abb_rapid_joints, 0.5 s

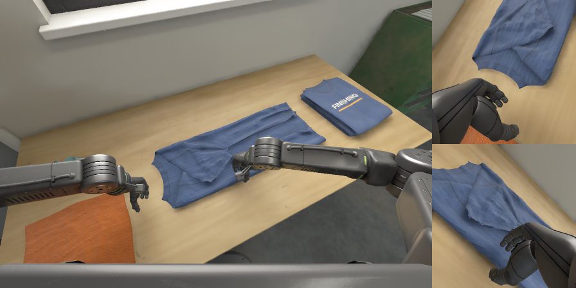R joints 59 44 -89 121 41 -68 57, 401 -85 863, -22 -8 -97, 87 44 -23, 41, tips 13 13 104, 18 67 106, 3 66 105, -10 67 102, -23 69 91. L joints 69 73 -105 135 51 -65 71, 303 232 869, -47 -4 -88, -88 4 47, 41, tips 13 -13 104, 18 -67 106, 3 -67 105, -11 -67 102, -23 -69 91. Torso joints 769. Base. Head 0 54. Camera 126 1 1429, 58 0 -81, 0 -100 0
T_ROB_R: MoveAbsJ [58.7,44.1,-89.3,120.9,40.9,-68.3,56.8], vmax, fine, tool0;
T_ROB_R: g_MoveTo 40.6;
T_ROB_R: Set_thumb [12.8,13.2,104.2];
T_ROB_R: Set_index [17.8,66.6,105.9];
T_ROB_R: Set_middle [3.4,66.4,104.9];
T_ROB_R: Set_ring [-10.1,67.2,102.3];
T_ROB_R: Set_little [-23.3,69.0,91.3];
T_ROB_L: MoveAbsJ [69.0,73.3,-105.1,135.4,51.1,-64.7,70.8], vmax, fine, tool0;
T_ROB_L: g_MoveTo 40.9;
T_ROB_L: Set_thumb [12.6,-13.1,104.5];
T_ROB_L: Set_index [17.7,-66.6,105.9];
T_ROB_L: Set_middle [3.2,-66.7,105.2];
T_ROB_L: Set_ring [-10.6,-67.3,101.8];
T_ROB_L: Set_little [-23.0,-68.8,91.1];
Set_torso [768.8];
Set_base [0.0,0.0,0.0];
Set_head [0.1,54.4];

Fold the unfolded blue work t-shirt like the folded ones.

T_ROB_R: MoveAbsJ [60.3,38.6,-92.2,119.1,45.2,-59.3,38.9], vmax, fine, tool0;
T_ROB_R: g_MoveTo 41.9;
T_ROB_R: Set_thumb [12.9,12.0,104.3];
T_ROB_R: Set_index [17.7,66.7,106.0];
T_ROB_R: Set_middle [3.3,66.9,104.9];
T_ROB_R: Set_ring [-10.1,67.0,102.3];
T_ROB_R: Set_little [-23.3,68.9,91.4];
T_ROB_L: MoveAbsJ [70.8,70.4,-103.6,126.9,54.5,-54.2,49.8], vmax, fine, tool0;
T_ROB_L: g_MoveTo 42.0;
T_ROB_L: Set_thumb [12.7,-11.9,104.6];
T_ROB_L: Set_index [17.8,-66.6,106.0];
T_ROB_L: Set_middle [3.2,-66.8,105.1];
T_ROB_L: Set_ring [-10.6,-67.1,101.7];
T_ROB_L: Set_little [-23.0,-68.9,92.2];
Set_base [0.1,-0.2,0.0];
